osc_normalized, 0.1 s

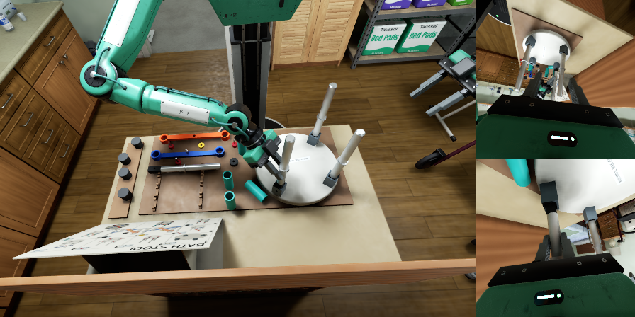R 587 18 161, 48 56 -68, -76 65 0, 22. L 506 390 315, 9 -64 -76, 99 14 0, 56. Base. Camera 916 -107 766, -54 0 -84, 8 100 -5

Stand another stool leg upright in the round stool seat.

[0.001, 0.000, -0.053, 0.000, 0.000, 0.000, 1.00, 0.000, 0.000, 0.000, 0.000, 0.000, 0.000, -0.02, 0.000, 0.000, 0.000]
